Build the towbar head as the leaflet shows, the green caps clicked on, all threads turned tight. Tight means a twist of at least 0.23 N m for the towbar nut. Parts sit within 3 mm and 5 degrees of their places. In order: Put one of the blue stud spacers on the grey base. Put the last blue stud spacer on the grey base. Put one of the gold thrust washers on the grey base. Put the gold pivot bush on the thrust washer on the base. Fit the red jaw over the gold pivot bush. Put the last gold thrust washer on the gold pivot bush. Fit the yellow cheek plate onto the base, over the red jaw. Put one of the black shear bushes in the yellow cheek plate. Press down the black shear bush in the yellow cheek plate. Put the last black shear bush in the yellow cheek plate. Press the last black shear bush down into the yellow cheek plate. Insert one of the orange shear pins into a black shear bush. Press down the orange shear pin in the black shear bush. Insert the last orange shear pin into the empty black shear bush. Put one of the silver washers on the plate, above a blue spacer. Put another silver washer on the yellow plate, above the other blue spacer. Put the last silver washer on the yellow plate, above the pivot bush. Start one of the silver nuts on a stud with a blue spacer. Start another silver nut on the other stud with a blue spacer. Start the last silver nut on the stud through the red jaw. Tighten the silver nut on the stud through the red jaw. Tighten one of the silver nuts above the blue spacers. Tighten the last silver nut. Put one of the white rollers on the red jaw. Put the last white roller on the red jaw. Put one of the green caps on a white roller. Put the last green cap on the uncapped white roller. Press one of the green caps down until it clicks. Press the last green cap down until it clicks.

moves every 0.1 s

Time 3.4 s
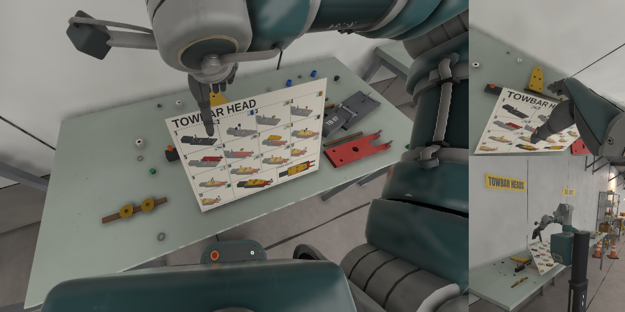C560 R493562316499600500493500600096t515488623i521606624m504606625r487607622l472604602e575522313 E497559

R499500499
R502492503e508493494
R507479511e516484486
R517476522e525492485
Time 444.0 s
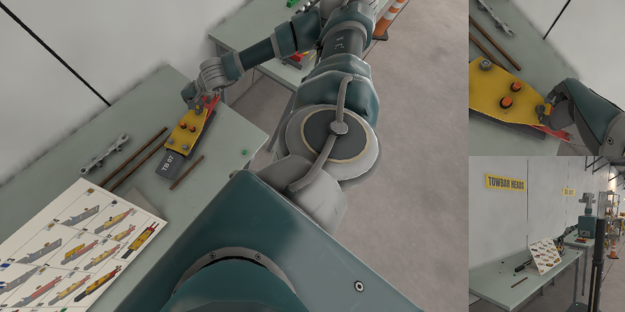C570 R466641357500600500412500547013t515527624i515566625m506543574r490540566l479539560e563556348 E451569

R500507499
R500507498
R500507498
R499504498
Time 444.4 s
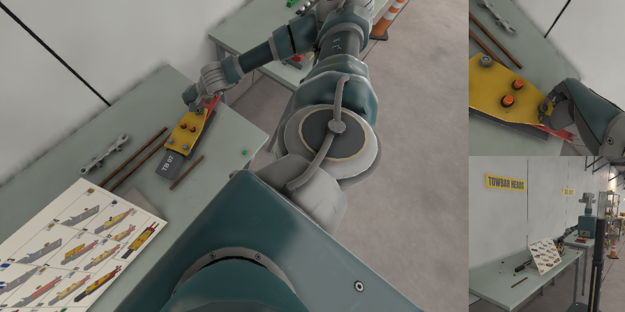C570 R466644357500600500412500547013t515527624i515566625m506543574r490540566l479539560e562557348 E451569

hold
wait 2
Rt500505500i500496500
hold
Ri500496500
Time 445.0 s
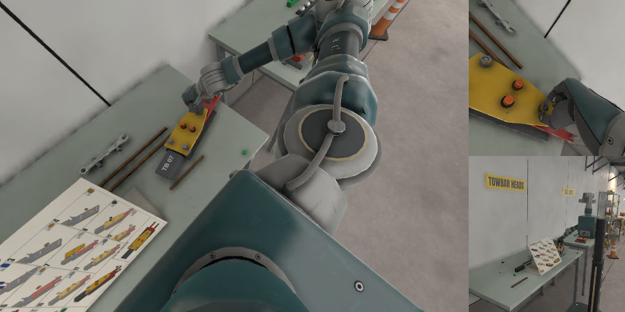C570 R466644356500600500412500547008t515530624i515564625m506543574r490540566l479539560e561557348 E451569

Rt500504500i499500500
Rt500504500i500501500
Rt500504499i501494499m500500499
Rt501508497i502489497m500500497r500500497l500500497
Rt500505498i501491498l501500497
Rt500507498i501491497m500500497r500500497
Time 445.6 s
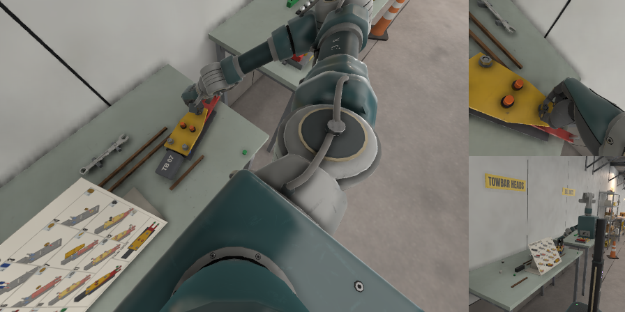C570 R466644356500600500412500547005t516533624i516562625m506543572r490540564l479539557e561557348 E451569

Rm500500497r500500497l501501497
R501500498500511500500t500508498i501491498m500500497
R501500498500530500500t500509498m500500497r500500497
R500499498501545500500m500500497r500500497l500500498
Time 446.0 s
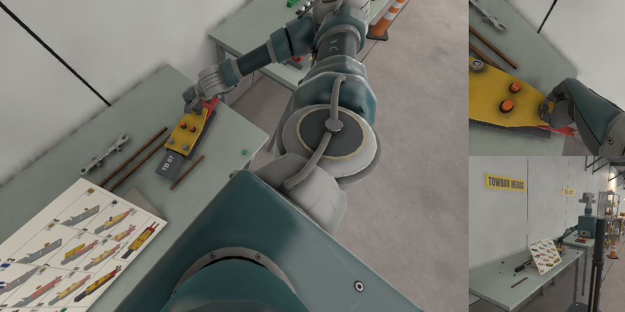C570 R466645356500600499422500563004t515534624i515562626m506543569r490540561l479540555e560559349 E451569

R500499498501552500500t501509497i502488496m500500497l500500498
R499499498501554500500t502510497i502486496m500500497r500501497l500500498
R499499498501555500500t503512496i502485495m500500497l500501498
R499499498501555499500t503514495i502484494e452515505
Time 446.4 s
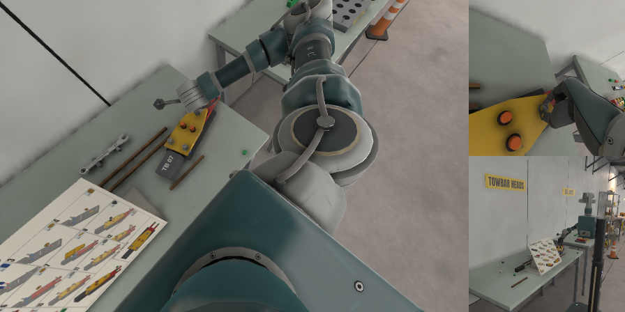C570 R466645356499600500487500599003t514534624i516561625m506544565r490541557l479540552e545566351 E451569

R500499498501555499500t504516495m500501498r499501499
R499499498501555499500i503484494l500501499
R500499498500555499500m500501499r500501499e462510498
R500499498500555499500e462497499
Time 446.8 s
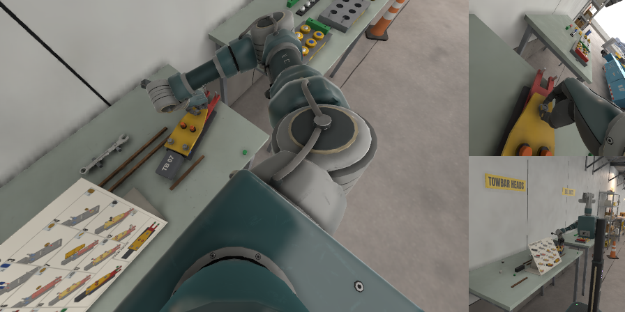C570 R466645357499600500562500578003t515534624i516561625m506545563r490542556l478542551e528572352 E451569

R499499498500555499500t503513496i502486495r500502499e463485500
R499499498500555499500t502512496i501488496e467477500
R500499498501555500500t502513496i501487495e477485499
R500499499501555500500t503514495i502485494
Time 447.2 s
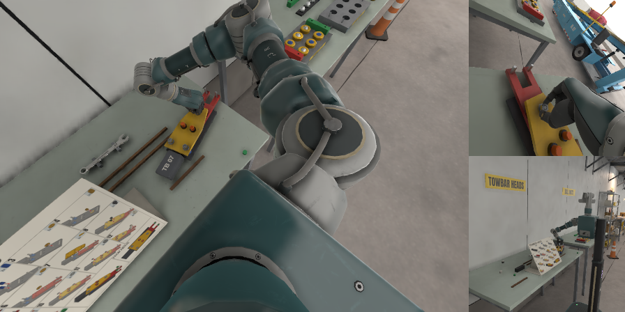C570 R466645357500600500600500510004t515534624i515561625m506545563r490543556l478542551e515565351 E451569

R500499498500554500500t503515495i503484494
R501499498500554500500
R501499498501554500500
R501499498501555500500t502513496i502486495
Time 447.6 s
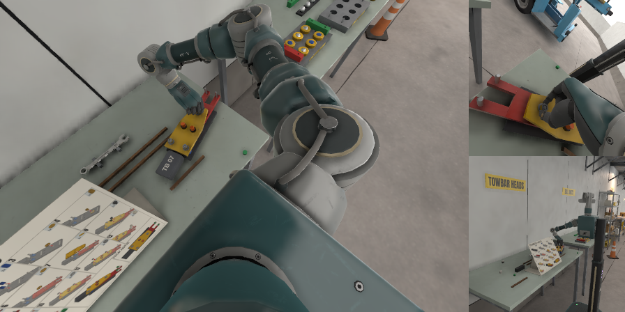C570 R466645357500600500577500436003t516534624i516561625m506545563r490543556l478542551e517569351 E451569

R501499498501555500500t501512496i501488496e526503503
R501499498501554500500t502509497i501490497
R501499498501554500500t502511496i501489496
R501500498500555501500t503514496i502487496
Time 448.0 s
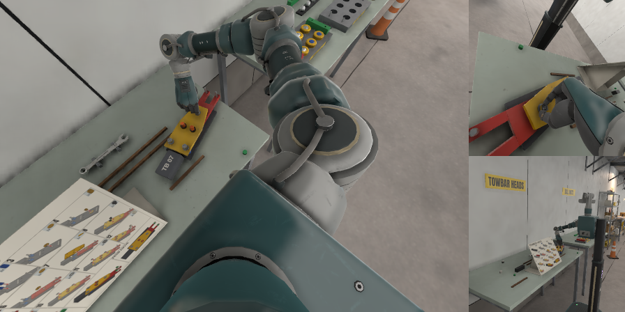C570 R466645357501600500508500400004t515533624i516560625m506545563r490543556l478542551e531569352 E451569

R502500498501555501500t503516495i502486495
R502500497501554500500t503517495
R501500497501554500500i502485495
R501499497501546500500
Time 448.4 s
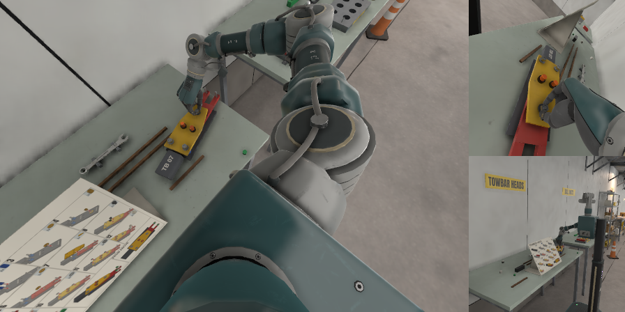C570 R466645357501600500434500425004t514534624i516560625m506545563r490543556l478542551e550567350 E451569

R501499497500526501500
hold
R500500497
R500500497501499500500t504513495i502486495
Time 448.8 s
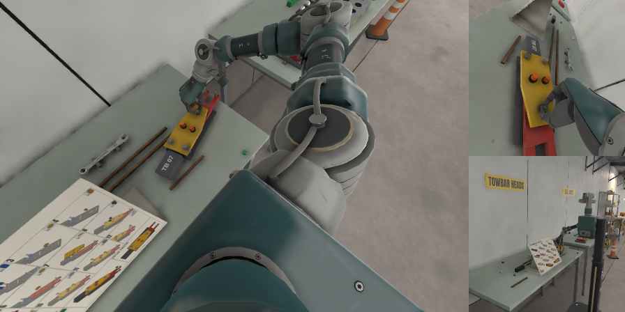C570 R466644357500600499418499442003t514534624i515561625m506545563r490543556l478542551e556566349 E451569

Rt504515495i502485495
Ri503485494
Rt503510497i502491497
R501499497t500502500i500499500
R501499497500491500500t500499500i499501500
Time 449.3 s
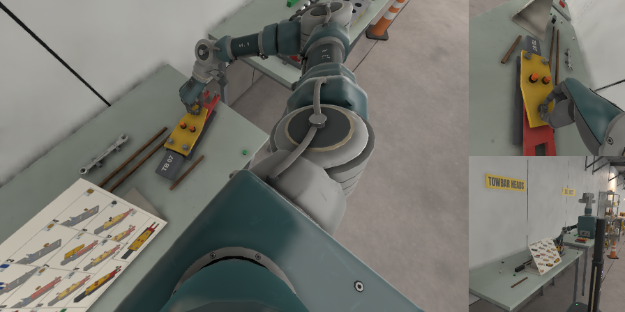C570 R466644357500600500419499441005t514533624i516562625m506545563r490543556l478542551e556566349 E451569

R501499498500471500500t500499500i499502500
R500500499500453500500t501498500i500502500
R499499500500445500500t500497500i500502500
R498499500500444500500t500496500i500503500
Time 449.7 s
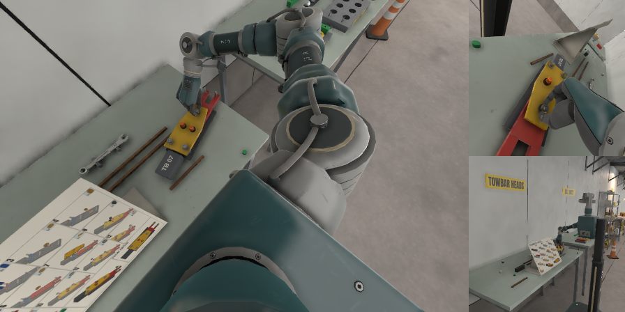C570 R466644357499600500472500404010t515530624i515564626m506545563r490543556l478542551e543570351 E451569

R499499499500443500500t500496500i500502500
R500499498500443499500m500499503r500498502l500499502
R500498499500444499500t500499500i500501500m500499507r500499504l500499503
R500498499500444499500m500499509r500498507l501498506e463495498
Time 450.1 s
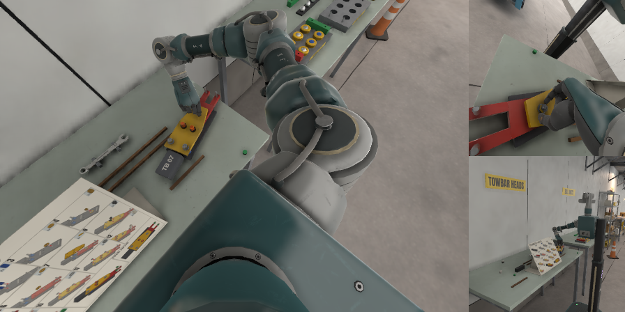C570 R466644357499600499551500414013t515527624i515566626m507543567r490542558l478541553e525571351 E451569

R500499499500444499500l500499504
R499499499500444500500m500500505r500499503
R499499499500444500500r500500502l500500502e483484500
R500499499501444500500r500500502
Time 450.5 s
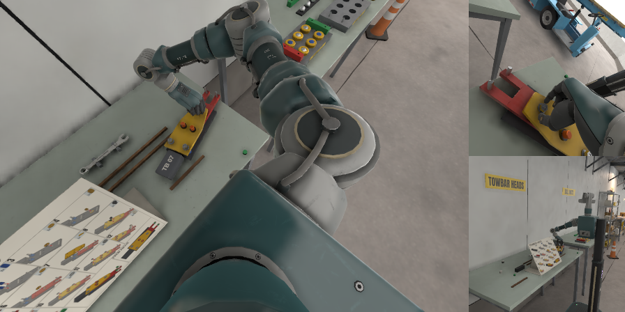C570 R466645357500600500597500478013t515527624i515567626m507543573r490541563l478540557e515567351 E451569

R500499499500444500500r500500502
R500499498500444500500r500500502l501500502e504485503
R500499498500445500500
R500499498500445500500r500499501
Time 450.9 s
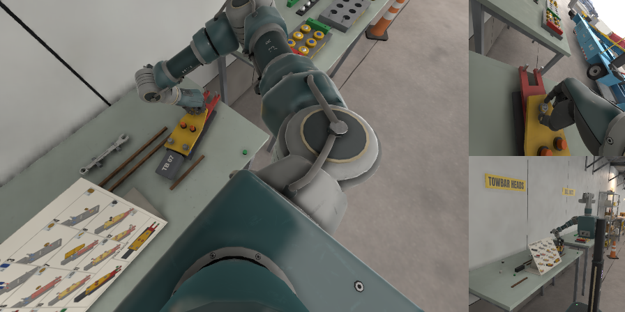C570 R466644357500600500583500556013t515527624i515567626m507543574r490541565l479540559e516560352 E451569

R501500498500445500500l500499501
R501499498500445500500
R500499498500445500500
R500499498500444500500
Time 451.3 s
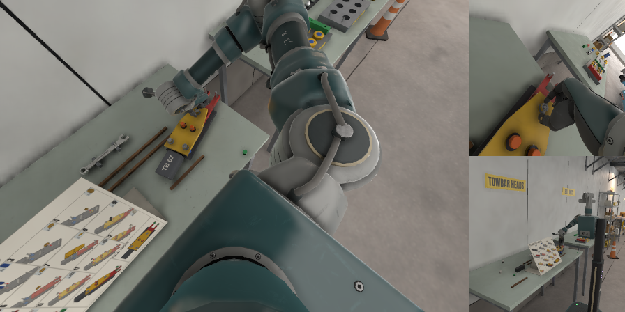C570 R466644356500600500517500599013t515527624i515567626m507543574r490540566l478539560e527555354 E451569

R500500498499444500500
R501500499499445500500e559502494
R501500499499445501500e562509489
R502499500500446501500
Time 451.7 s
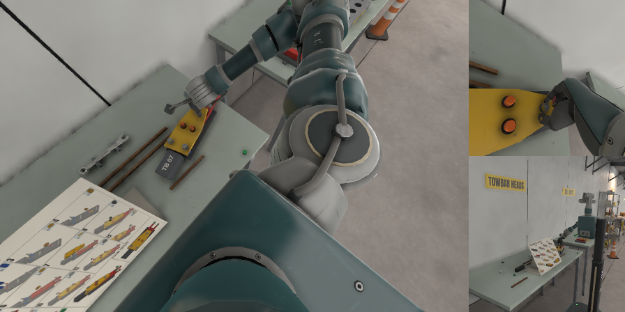C570 R466645356501600499440501580013t515527624i515567626m507543574r490540566l478539560e549555352 E451569

R501499501500451501500
R500500501500456501500
R499499501499470501500
R499498501500487501500
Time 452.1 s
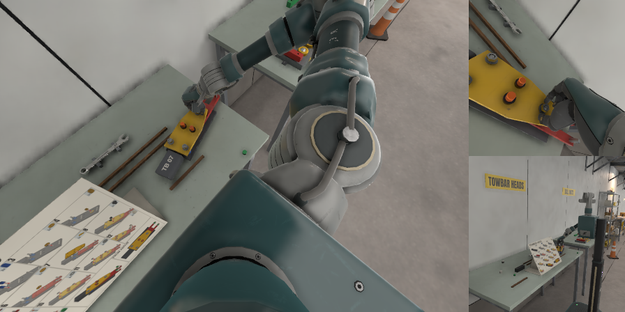C570 R466645356500600500408500538013t515527624i515567626m507543574r490540566l478539560e558552350 E451569

hold
R501500499500500500500
hold
hold
Rt501501500i500498500
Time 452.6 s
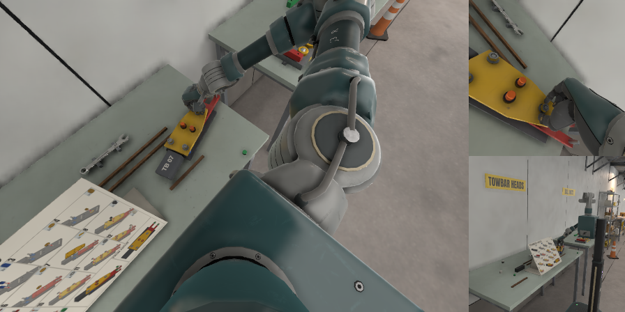C570 R466645356500600500407500538013t515527624i515567626m507543574r490540566l478539560e558551349 E451569

Rt500505500i500495500
Ri500495500
Rt500505500i500494500e502503499
R499500498t500504500
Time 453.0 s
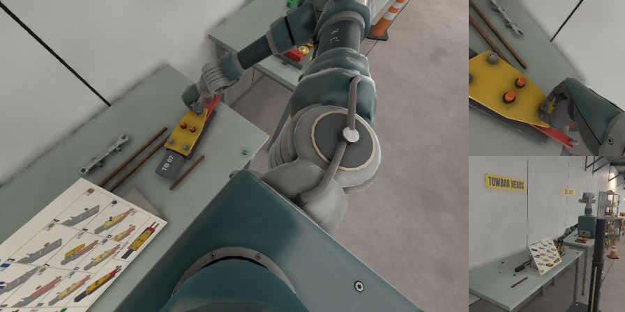C570 R466644357500600500407500538006t515532624i515562626m507543574r490540566l478539560e559551349 E451569

R500500498t500504500i500499500
Rt500501500i500496499
Rt501507498i502490497m500500499r500501499l500501499
Rt502513495i503483494m500500497r500500497l501500497
Rt502516494i503481493
Rm500500497r500500497l501501497
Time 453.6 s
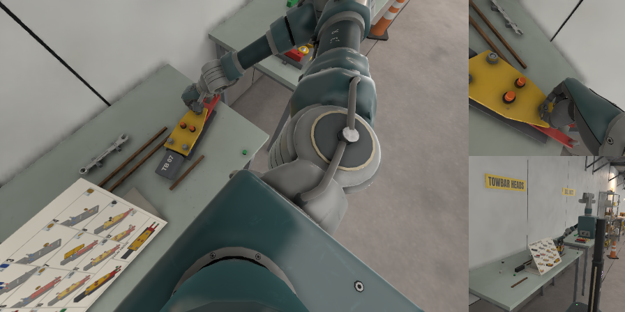C570 R466644356500600500407500538003t515534624i515560625m507543571r490540563l479539557e559552349 E451569

R500499498t501516495m500500497r500500497l501501497
R500499498500501500500m500500497r500500497
R500499498500513500500m500500497r500500497l500500498
R500499498500530500500
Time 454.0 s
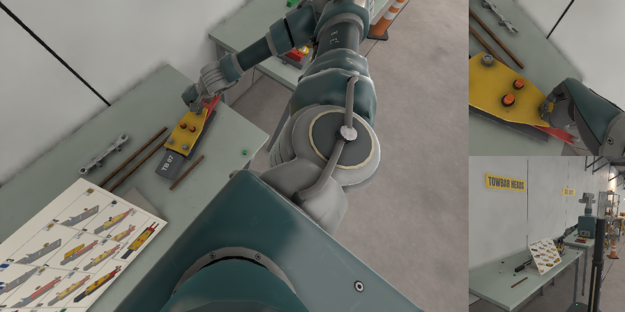C570 R466644356500600499413500549003t514534624i515560625m507544568r490540560l479540554e559553349 E451569

R500499498501543500500m500500497r500501497l500500498e490521502
R500499499501550500500
R500499498501554500500t504516495m500500497l500501498e462516508
R500499498501556499500
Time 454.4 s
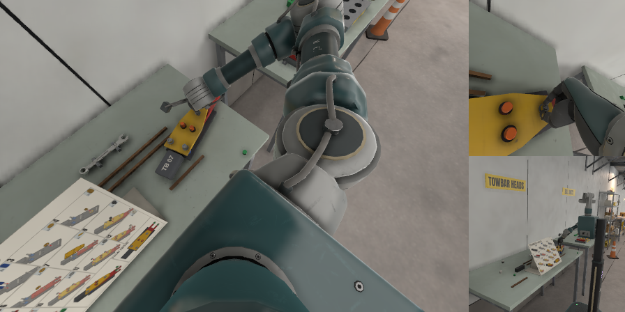C570 R466645356499600499468500595003t514534624i515560626m507544565r491541557l479540552e550560351 E451569

R500498498501556499500m500501498r499501499e450512506
R500498498501556499500
R500499498501556499500l500501499
R499499498501556499500t503516494r500501499
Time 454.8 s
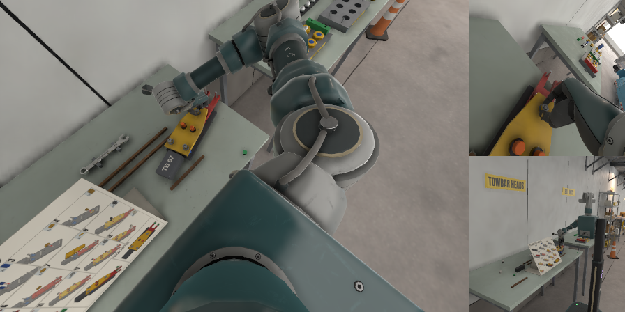C570 R466645357499600500546500589003t515534624i515560625m507545563r490542557l478541551e531566353 E451569

R499499498500556499500e465509497
R500499498500556499500e465495498
R500498498500556499500e467484499
R499498498500556499500e475488498
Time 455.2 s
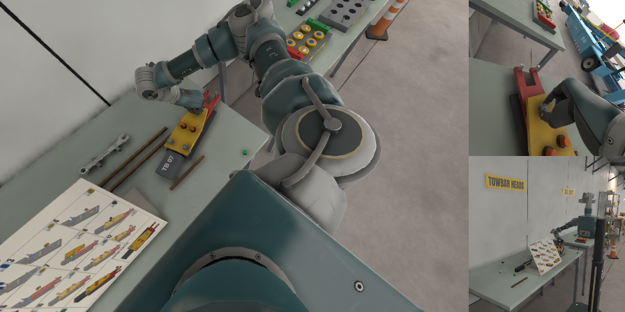C570 R466645357500600500596500527003t516534624i515561626m507545563r490542556l478542551e517565352 E451569

R499498498501556500500e484494498
R500498498501556500500
R500499498501556500500
R500499498500555500500
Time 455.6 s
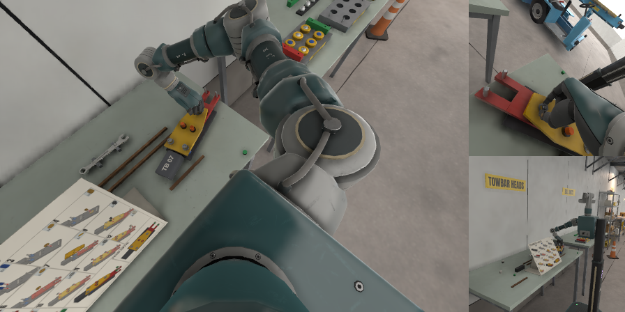C570 R466645357501600500586500448003t516534624i515560626m507545563r490542556l478542551e514566351 E451569

R500499499500555501500e518505502
R501499498501555501500
R501499498501556500500t500516495r500501500
R501499498501556500500
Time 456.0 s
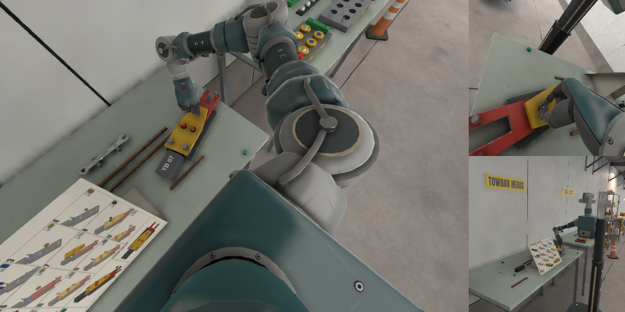C570 R466645357500600500521500402004t516533624i516560625m507545563r490543556l478542551e525568352 E451569

R501499498501555500500
R500499498501555500500
R500499498501556500500
R500499498501556501500
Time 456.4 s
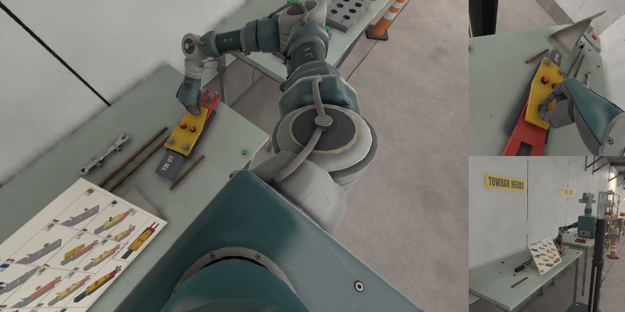C570 R466645357501600500444501417004t514533624i516560625m507545563r490543556l478542551e544567351 E451569

R500499498500549501500
R500499498500529501500
Rt504517494
hold
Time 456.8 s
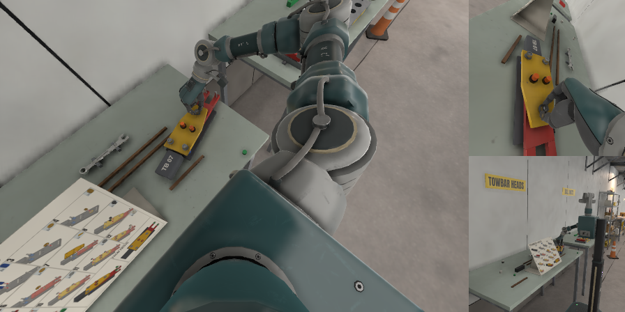C570 R466645357500600500418500442004t514533624i516559625m507545563r490543556l478542551e555564349 E451569

hold
Rt502512497i502489497
R501500499500496500500t500503499i500497499
R501500499500478500500t499499500i500501500
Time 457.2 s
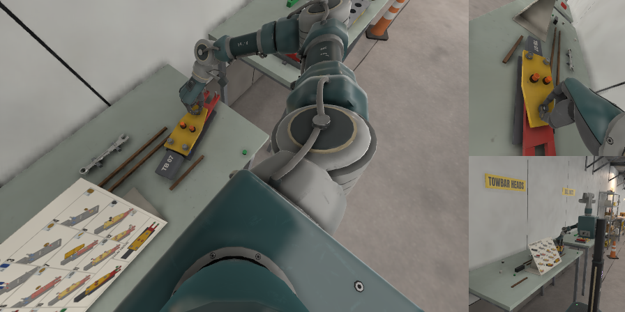C570 R466645357500600500422500438005t514533624i515561626m507545563r490543556l478542551e554565350 E451569

R500500500500457500500t500498500i500501500
R499500500499446500500t500497500i500501499
R499499499499444500500t500497500i500501499
R500499499500444500500t500495500i500504500m500500502r500499502l500499501
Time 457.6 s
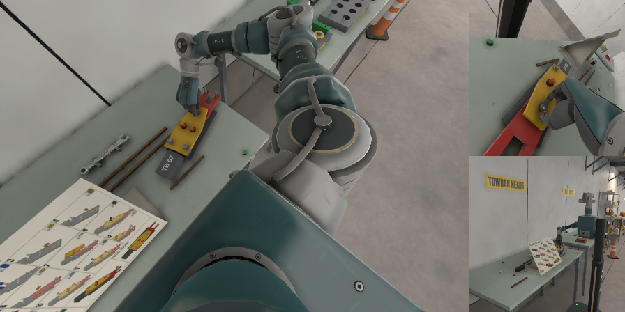C570 R466645357499600499487499401009t514529624i515563625m507545563r490543556l478542551e538569352 E451569

R500498499500444500500i500504500m500499505r500500504l501497503
R500499499500444499500t501498500m500499504r500499503l500499504
R500499499500444499500i500501500m499499507r500498506l500499503e459494498
R500499498500444500500l500501504
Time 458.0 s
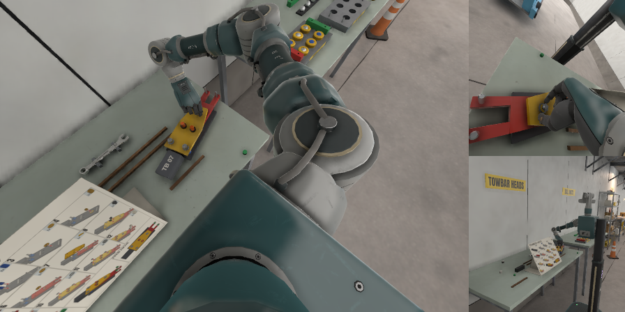C570 R466645357500600499563500422014t515526624i515567625m506543570r490541562l478540555e521569352 E451569

R499498498501444500500m500500505r500500504l501499504
R500499498501444500500m500500502r500500502l501499504
R500499499500444500500m500500502r500500502
R500500499500445500500
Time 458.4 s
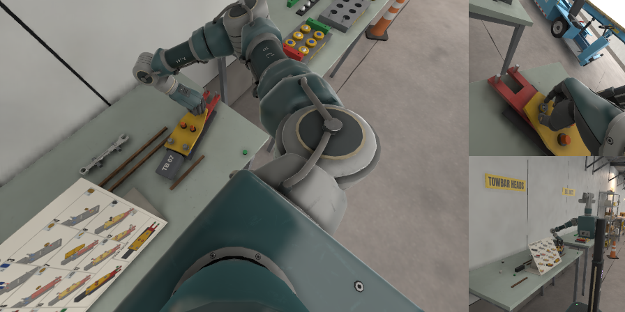C570 R466645357499600500600501492013t515527624i515567626m506543573r490541565l479539559e514565351 E451569

R499499498500445500500
R500499498500445500500r500500501
R500499498500444500500
R501500498500445500500
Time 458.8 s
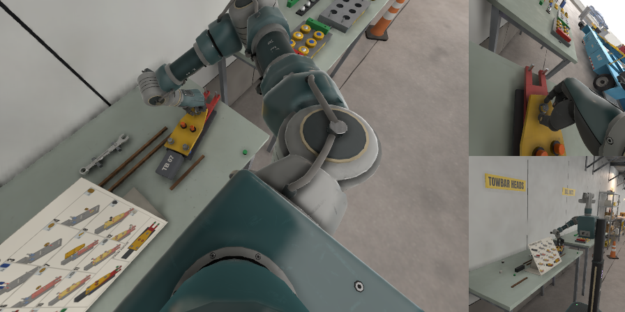C570 R466645357500600500574500567013t515527624i515567626m506543574r490540566l479539559e518560353 E451569

R500499498500445500500e523484504
R500499498500445500500
R500499498500444500500
R501500498499445500500e550493500
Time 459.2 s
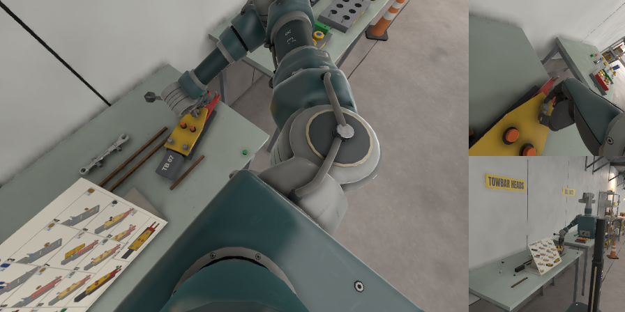C570 R466645356500600500502500600013t515527624i515567626m506543574r490540566l479539559e530554354 E451569

R501500499499445500500e556499496
R501500499500445501500e559505491
R501499500500445501500e556505488
R501499501500449501500
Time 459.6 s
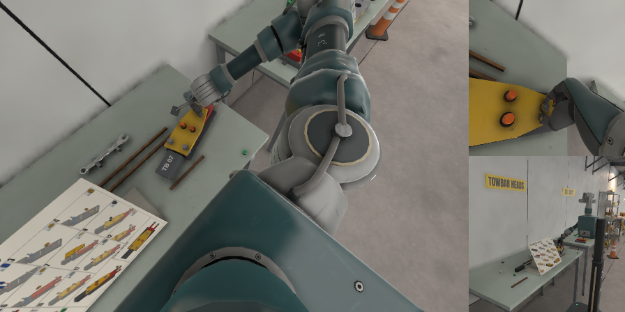C570 R466645356501600500430501571013t515527624i515567626m506543574r490540566l479539559e552555351 E451569

R501500501499453501500
R500499500499465501500
R499499501500483501500
hold
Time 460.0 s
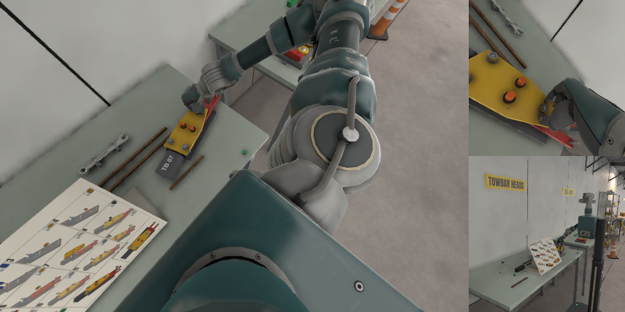C570 R466645356500600500407500538013t515527624i515567626m506543574r490540566l479539559e558552349 E451569

hold
hold
R501499499500500500500
Rt500503500i499497500
Rt500505500i500495500
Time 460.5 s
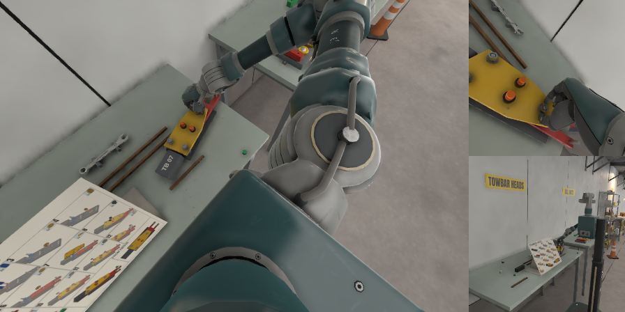C570 R466645357500600500407500538013t515527624i515567626m506543574r490540566l479539559e559552349 E451569

R500500498i500494500
Rt500504500i501494500
Rt500504500i501494500
Rt500504500i500499499
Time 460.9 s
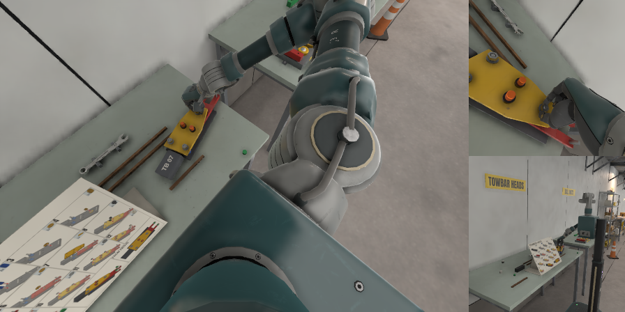C570 R466645357500600500407500538005t515532624i516562626m506543574r490540566l479539559e559552349 E451569

Rt500501500i500496499
Rt501507498i501490497m500500499r500500499l500500499
Rt502513496i503483495m500500497r500500497l500500497
Rt502516494i504480493l501500497
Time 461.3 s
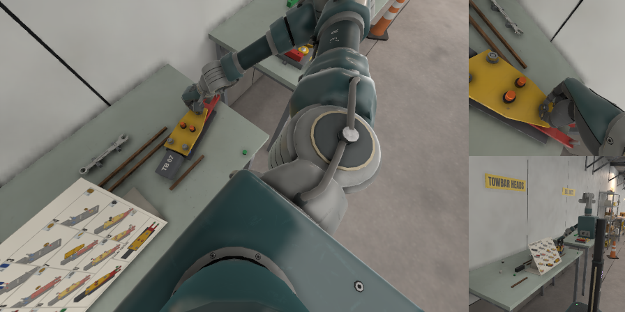C570 R466645357500600500407500538003t515533624i516560626m506543572r490540564l479539558e559552349 E451569

Ri503481493m500500497r500500497
Rt502517494m500500497r500500497l501501497
R500499497500503500500i502481493m500500497e503506498
R500499498500518499500m500500497r500500497e502514498
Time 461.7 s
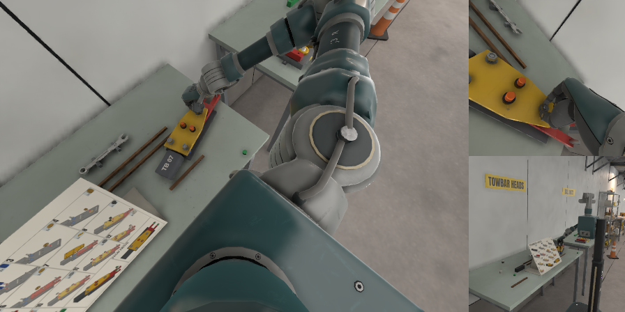C570 R466645356500600500409500542003t515534624i515560626m506543569r490540561l479540554e559552349 E451569

R500499498500534500500m500500497r500500497l500500498
R500499498501546500500
R500499498501552500500m500500497r500501497l500500498e469513508
R499499498501555500500
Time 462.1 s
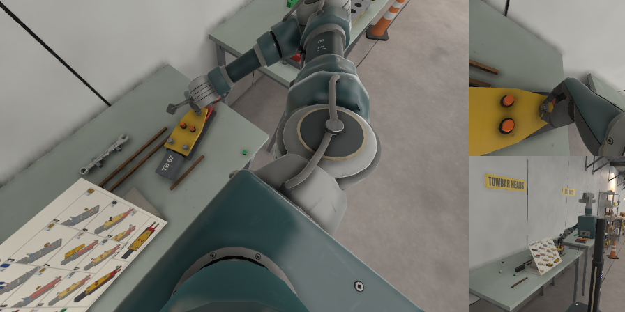C570 R466645356500600499454501589003t515534624i515561626m506544565r491541558l479540552e553559351 E451569

R499498498501557500500
R500498498501557500500m500501498r499501499l500501499
R499499498501557499500e452514502
R499499498501556499500
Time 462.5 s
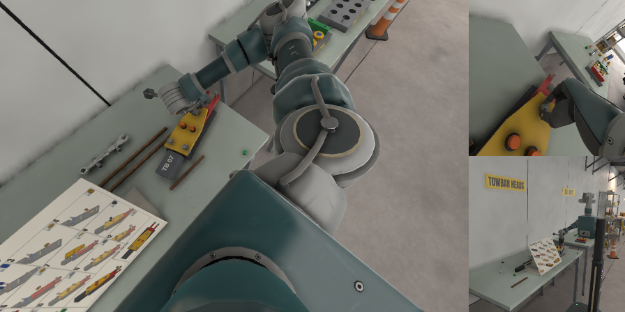C570 R466645357499600500534501594003t515534624i515560626m507544563r490542557l479541551e534566353 E451569

R499498498501556499500m500501499r500501499l500501500
R500499498500556499500e464508496
R500499498500556499500e465492498
R499498498501556499500e469484499
